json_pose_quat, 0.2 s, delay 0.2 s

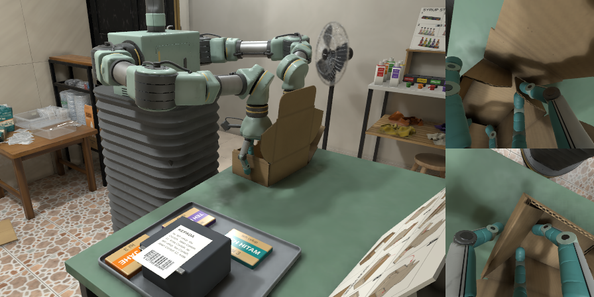R 497 -82 37, 4 0 -100, 13 99 1, 52, tips 0 -39 147, 27 17 147, -27 17 147. L 530 90 49, 12 -1 -99, 51 86 6, 62, tips 0 8 146, 87 -51 136, -6 -5 137. Base. Camera 958 -859 454, -56 74 -38, 80 60 1
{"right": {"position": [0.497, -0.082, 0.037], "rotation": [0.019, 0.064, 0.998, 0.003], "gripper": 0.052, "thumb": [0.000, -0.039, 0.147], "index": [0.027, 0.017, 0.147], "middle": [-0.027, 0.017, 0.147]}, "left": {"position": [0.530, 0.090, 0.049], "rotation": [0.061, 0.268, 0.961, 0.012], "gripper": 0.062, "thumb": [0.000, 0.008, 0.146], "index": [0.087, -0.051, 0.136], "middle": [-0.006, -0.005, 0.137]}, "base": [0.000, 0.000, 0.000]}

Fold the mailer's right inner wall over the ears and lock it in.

{"right": {"position": [0.499, -0.086, 0.038], "rotation": [0.014, 0.064, 0.998, 0.007], "gripper": 0.041, "index": [0.020, 0.012, 0.146], "middle": [-0.020, 0.012, 0.146]}, "left": {"position": [0.530, 0.091, 0.048], "gripper": 0.047, "thumb": [0.000, 0.002, 0.143], "index": [0.087, -0.050, 0.137], "middle": [0.004, 0.005, 0.128]}}
